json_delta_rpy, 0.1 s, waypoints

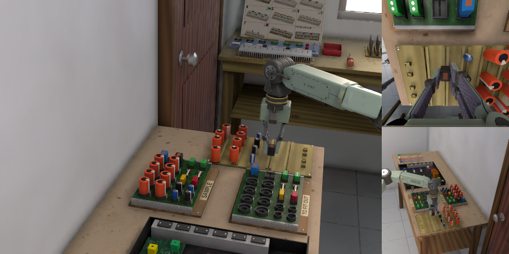R 670 -254 51, 0 0 -100, 77 -64 0, 19. Base. Camera 1544 940 809, -40 -81 -43, -90 44 3

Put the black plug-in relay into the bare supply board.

{"arm": {"position": {"x": 12.0, "y": 17.8, "z": 13.3}, "rotation": {"roll": 0.1, "pitch": -0.2, "yaw": 0.1}, "grip": 0.00}, "base": {"forward": 0.2, "left": 0.0, "turn_left": 0.0}}
